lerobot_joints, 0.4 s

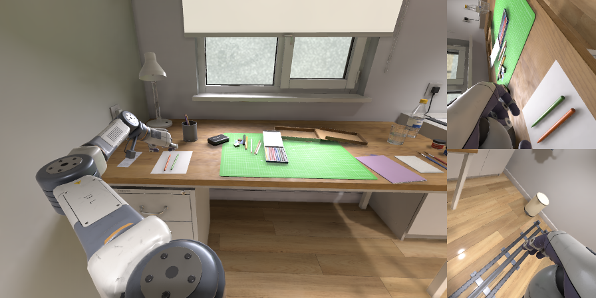R joints 111 26 -74 81 -106 96 -128, 616 -104 300, 0 0 -100, 100 0 0, 96, tips 15 -12 123, 21 106 124, 4 106 125, -13 107 122, -28 104 102. L joints 92 125 -87 50 125 -57 -107, 72 925 76, 8 62 -78, -99 13 0, 24, tips 15 -20 107, 17 -72 108, 6 -45 71, -10 -41 64, -22 -40 58. Torso joints 467. Base. Head 73 26. Camera 77 88 470, 27 86 -43, 96 -29 0
{"right_j1.pos": 110.8, "right_j2.pos": 26.3, "right_j3.pos": -73.7, "right_j4.pos": 81.3, "right_j5.pos": -105.8, "right_j6.pos": 96.4, "right_j7.pos": -128.1, "right_grip.pos": 100, "right_thumb_x.pos": 14.9, "right_thumb_y.pos": -12.0, "right_thumb_z.pos": 123.1, "right_index_x.pos": 21.1, "right_index_y.pos": 105.6, "right_index_z.pos": 124.2, "right_middle_x.pos": 3.9, "right_middle_y.pos": 106.3, "right_middle_z.pos": 125.3, "right_ring_x.pos": -12.5, "right_ring_y.pos": 106.7, "right_ring_z.pos": 121.6, "right_little_x.pos": -28.1, "right_little_y.pos": 104.4, "right_little_z.pos": 102.2, "left_j1.pos": 91.8, "left_j2.pos": 124.9, "left_j3.pos": -86.7, "left_j4.pos": 50.0, "left_j5.pos": 124.9, "left_j6.pos": -57.2, "left_j7.pos": -106.5, "left_grip.pos": 25, "left_thumb_x.pos": 15.2, "left_thumb_y.pos": -19.8, "left_thumb_z.pos": 106.9, "left_index_x.pos": 16.6, "left_index_y.pos": -71.8, "left_index_z.pos": 107.7, "left_middle_x.pos": 6.3, "left_middle_y.pos": -44.9, "left_middle_z.pos": 71.1, "left_ring_x.pos": -10.2, "left_ring_y.pos": -41.5, "left_ring_z.pos": 63.8, "left_little_x.pos": -21.7, "left_little_y.pos": -40.4, "left_little_z.pos": 57.6, "t1.pos": 467.0, "forward.pos": 0.0, "left.pos": 0.0, "turn_left.pos": 0.0, "pan.pos": 72.9, "tilt.pos": 25.7}

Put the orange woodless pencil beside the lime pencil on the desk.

{"right_j1.pos": 110.7, "right_j2.pos": 26.3, "right_j3.pos": -73.7, "right_j4.pos": 81.3, "right_j5.pos": -105.8, "right_j6.pos": 96.4, "right_j7.pos": -128.0, "right_grip.pos": 100, "right_thumb_x.pos": 14.9, "right_thumb_y.pos": -12.0, "right_thumb_z.pos": 123.1, "right_index_x.pos": 21.1, "right_index_y.pos": 105.6, "right_index_z.pos": 124.3, "right_middle_x.pos": 3.9, "right_middle_y.pos": 106.3, "right_middle_z.pos": 125.3, "right_ring_x.pos": -12.6, "right_ring_y.pos": 106.7, "right_ring_z.pos": 121.6, "right_little_x.pos": -28.2, "right_little_y.pos": 104.3, "right_little_z.pos": 102.2, "left_j1.pos": 85.0, "left_j2.pos": 132.4, "left_j3.pos": -80.9, "left_j4.pos": 63.7, "left_j5.pos": 124.3, "left_j6.pos": -55.9, "left_j7.pos": -98.0, "left_grip.pos": 29, "left_thumb_x.pos": 16.1, "left_thumb_y.pos": -16.9, "left_thumb_z.pos": 107.2, "left_index_x.pos": 16.4, "left_index_y.pos": -76.3, "left_index_z.pos": 107.8, "left_middle_x.pos": 6.1, "left_middle_y.pos": -43.9, "left_middle_z.pos": 74.4, "left_ring_x.pos": -9.9, "left_ring_y.pos": -40.5, "left_ring_z.pos": 65.4, "left_little_x.pos": -21.7, "left_little_y.pos": -39.3, "left_little_z.pos": 59.1, "t1.pos": 467.4, "forward.pos": 0.3, "left.pos": -0.1, "turn_left.pos": 0.0, "pan.pos": 72.9, "tilt.pos": 25.7}
